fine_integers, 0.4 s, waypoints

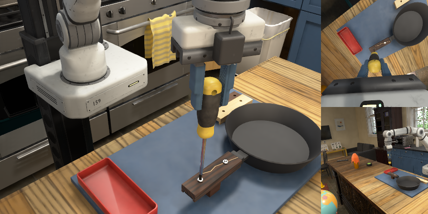R 674 -169 244, 0 -1 -100, 50 87 0, 31. Camera 896 -503 508, -57 59 -58, 72 70 0
67429,-16881,24380,8056,30312,-98,3124

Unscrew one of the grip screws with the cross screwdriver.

67526,-16946,24551,12754,28631,8,2187
